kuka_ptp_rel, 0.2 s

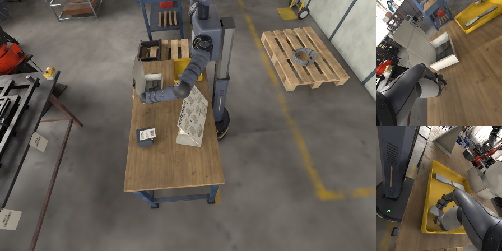R joints 49 89 -141 122 78 14 -62, 82 -301 31, -1 1 -100, 34 94 0, 17, tips 15 33 123, 23 65 125, 7 65 125, -10 42 56, -22 42 51. L joints 93 66 -123 93 -47 42 102, 476 314 167, 0 0 -100, -23 97 0, 0, tips 34 -65 101, 20 -42 63, 5 -41 64, -10 -37 59, -22 -38 54. Torso joints 822. Base. Camera 185 1219 1280, 2 -53 -85, -100 6 -6

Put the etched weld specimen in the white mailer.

R: PTP_REL {A1 -3.25, A2 8.85, A3 7.02, A4 6.22, A5 -14.03, A6 -6.28, A7 11.64}
R: GRIP(2.9)
L: PTP_REL {A1 -0.02, A2 -0.11, A3 0.00, A4 -0.07, A5 0.01, A6 -0.01, A7 0.04}
